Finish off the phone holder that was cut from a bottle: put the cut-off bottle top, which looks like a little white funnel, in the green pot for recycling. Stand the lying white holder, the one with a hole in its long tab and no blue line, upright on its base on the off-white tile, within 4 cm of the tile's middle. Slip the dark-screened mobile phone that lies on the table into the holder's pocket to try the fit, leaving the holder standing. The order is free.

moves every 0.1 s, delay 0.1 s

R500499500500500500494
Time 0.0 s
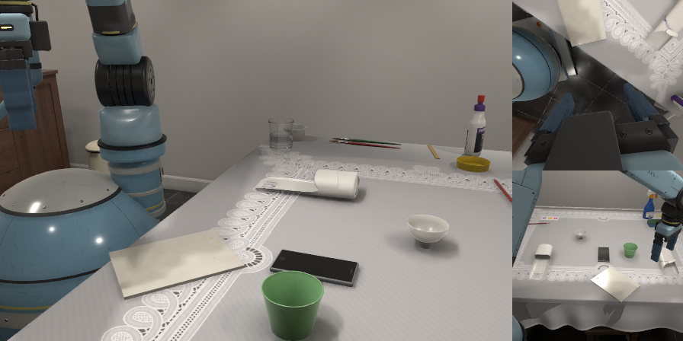C519 R422530396500600500541500409094e416425497

R508502502
R522506505500501500500
R535509508500502500500
R542511510500502500500
R547512512500502500500
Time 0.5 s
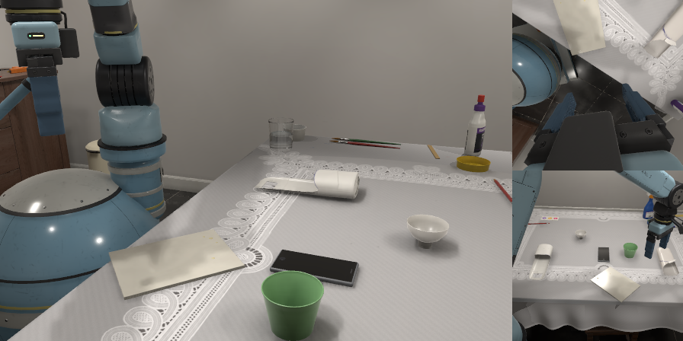C519 R433533398500600500539500408088e418425497

R551514512500503500500
R553514512500503500500
R553514512500503500500
R553514513
R553514513500502499500
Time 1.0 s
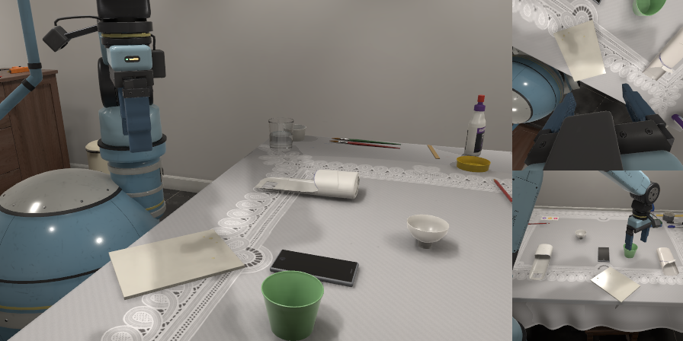C519 R462541405499600500534500406088e430427496

R553514513500503499500
R552514512500503500500e520508492
R553515512500503500500
R552515512500503500500
R553514513500502500500
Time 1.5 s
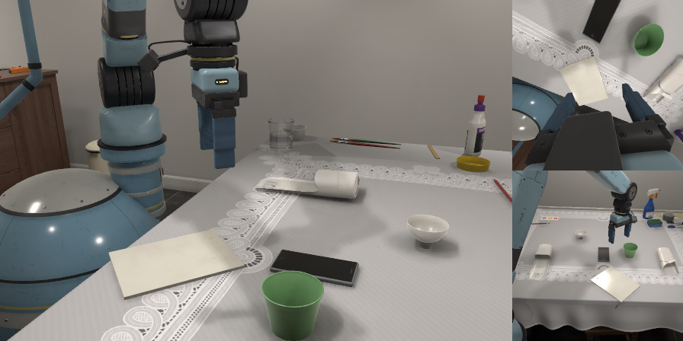C519 R490549411500600500529500404088e442432492

R552514513500502499500
R553514512500503499500
R553514512500503500500
R553514512500503500500
R552514513
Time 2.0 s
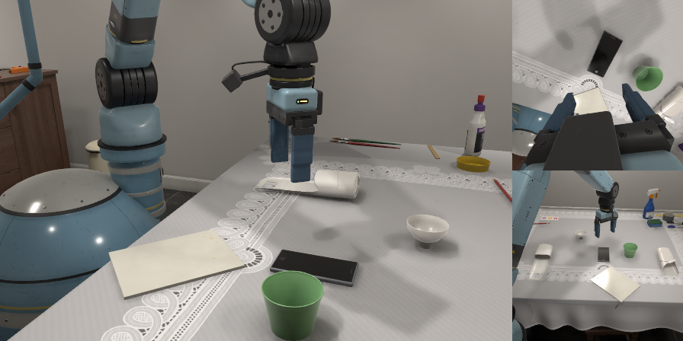C519 R515556417499600500525500403088e454437489

R552514513500503499500
R553514513
R553514512500503500500
R553515512500503500500
R553514512500503500500
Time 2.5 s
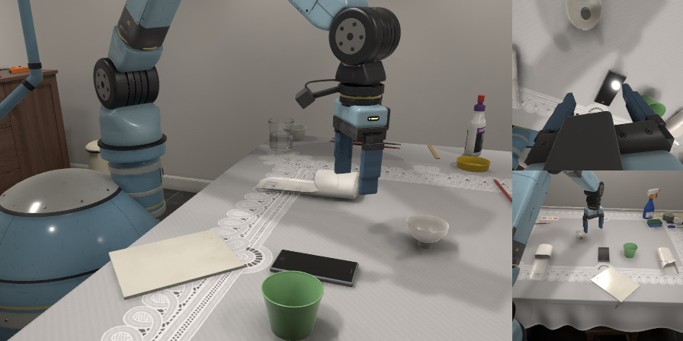C519 R546565424499600500520501402088e475450487

R552514512499502499500
R551515512499502499500
R550516512500503500500
R542521510
R530526507500501499500
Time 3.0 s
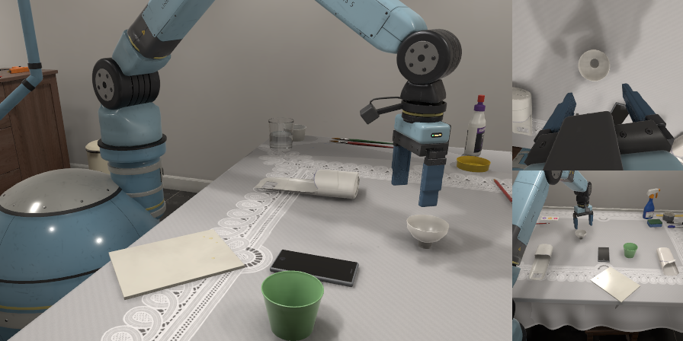C519 R572574430499600500515500401088e492464487

R515526503
R506521501
R501513500
hold
hold
